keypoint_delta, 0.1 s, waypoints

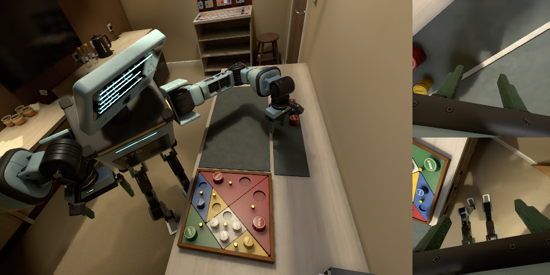R -369 494 271, 0 100 0, -87 0 -49, 110. L 211 666 672, -1 100 -1, -84 -2 -54, 59. Base. Camera 767, -12 70 70, 98 17 0

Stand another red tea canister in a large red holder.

R500500500 L574501566505502500505500500 B500500500
